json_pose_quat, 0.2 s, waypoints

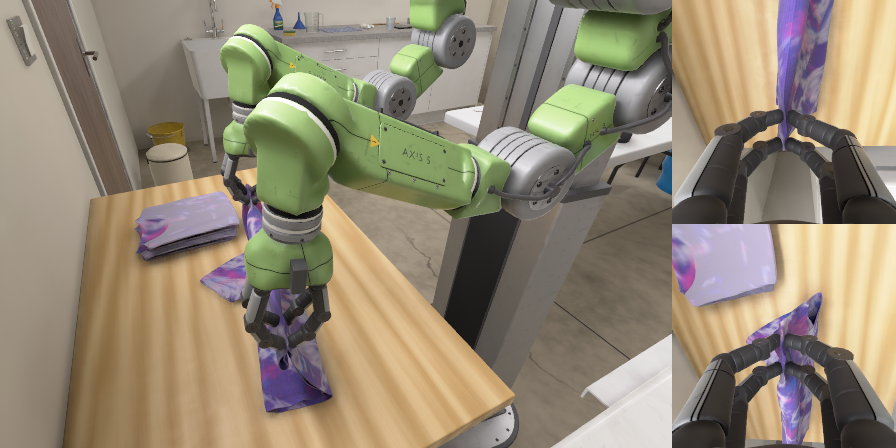R 446 -122 154, 13 0 -99, -99 2 -13, 0, tips 19 -9 144, 18 7 144, -18 8 144, -18 -9 144. L 453 223 154, 13 0 -99, -99 2 -13, 0, tips 18 9 145, 18 -7 144, -18 -8 144, -18 8 144. Base. Camera 493 528 518, -27 -78 -57, -95 32 1
{"right": {"position": [0.446, -0.122, 0.154], "rotation": [0.043, -0.698, 0.713, -0.045], "gripper": 0.000, "thumb": [0.019, -0.009, 0.144], "index": [0.018, 0.007, 0.144], "middle": [-0.018, 0.008, 0.144], "ring": [-0.018, -0.009, 0.144]}, "left": {"position": [0.453, 0.223, 0.154], "rotation": [0.045, -0.700, 0.712, -0.046], "gripper": 0.000, "thumb": [0.018, 0.009, 0.145], "index": [0.018, -0.007, 0.144], "middle": [-0.018, -0.008, 0.144], "ring": [-0.018, 0.008, 0.144]}, "base": [0.000, 0.000, 0.000]}

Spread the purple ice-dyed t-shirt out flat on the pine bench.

{"right": {"position": [0.460, -0.122, 0.150], "rotation": [0.033, -0.699, 0.714, -0.035], "thumb": [0.019, 0.012, 0.132], "index": [0.018, -0.024, 0.124], "middle": [-0.018, -0.024, 0.124], "ring": [-0.018, 0.023, 0.123]}, "left": {"position": [0.467, 0.223, 0.150], "rotation": [0.035, -0.700, 0.712, -0.036], "thumb": [0.019, -0.014, 0.132], "index": [0.018, 0.025, 0.123], "middle": [-0.018, 0.025, 0.122], "ring": [-0.018, -0.024, 0.123]}}
